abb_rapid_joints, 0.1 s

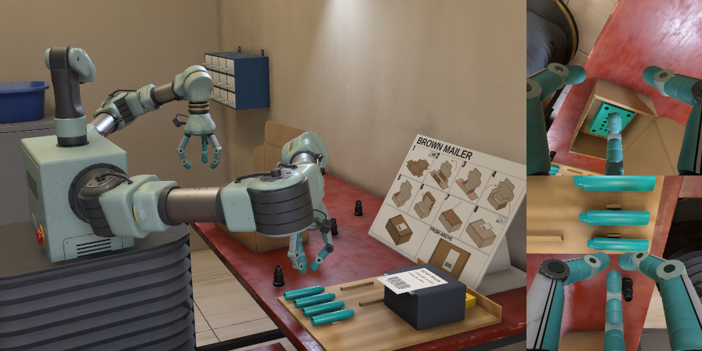R joints 106 61 -98 118 -117 111 57, 418 -305 81, 0 0 -100, -81 59 0, 12, tips 0 -14 145, 12 7 145, -12 7 145. L joints 105 57 -82 108 -126 136 59, 439 310 171, 0 0 -100, 55 83 0, 67, tips 0 41 144, 36 -20 144, -36 -20 144. Torso joints 181. Base. Camera -209 -1326 604, 45 86 -26, 88 -47 -3
T_ROB_R: MoveAbsJ [106.1,61.0,-98.5,118.3,-116.9,111.0,56.7], vmax, fine, tool0;
T_ROB_R: g_MoveTo 11.8;
T_ROB_R: Set_thumb [0.0,-14.3,145.4];
T_ROB_R: Set_index [11.9,7.0,145.0];
T_ROB_R: Set_middle [-11.9,6.7,144.7];
T_ROB_L: MoveAbsJ [105.3,56.7,-81.9,107.8,-126.5,136.1,59.2], vmax, fine, tool0;
T_ROB_L: g_MoveTo 66.9;
T_ROB_L: Set_thumb [0.0,41.4,143.6];
T_ROB_L: Set_index [36.1,-20.4,143.9];
T_ROB_L: Set_middle [-36.1,-20.4,143.7];
Set_torso [181.2];
Set_base [0.0,0.0,0.0];

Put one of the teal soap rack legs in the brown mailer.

T_ROB_R: MoveAbsJ [110.7,60.2,-98.5,116.7,-114.9,114.9,54.0], vmax, fine, tool0;
T_ROB_R: g_MoveTo 6.2;
T_ROB_R: Set_thumb [0.0,-12.7,144.7];
T_ROB_R: Set_index [10.3,6.0,144.4];
T_ROB_R: Set_middle [-9.8,6.1,144.1];
T_ROB_L: MoveAbsJ [105.2,56.7,-81.9,107.8,-126.5,136.1,59.2], vmax, fine, tool0;
T_ROB_L: g_MoveTo 66.5;
T_ROB_L: Set_thumb [0.0,41.2,143.6];
T_ROB_L: Set_index [36.0,-20.3,144.0];
T_ROB_L: Set_middle [-36.1,-20.2,143.7];
Set_base [0.0,-0.1,0.0];
